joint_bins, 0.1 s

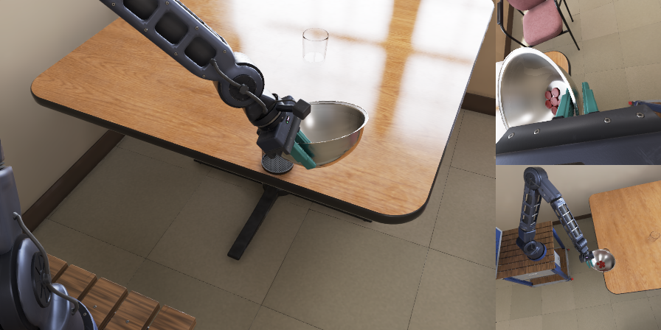R joints -38 37 -67 133 30 7 -140, 649 -359 956, 19 -58 -80, -98 -12 -15, 16. Camera -33 -569 1633, 64 32 -70, 43 -90 -3

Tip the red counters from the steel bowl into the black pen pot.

119 143 119 127 120 135 137 0
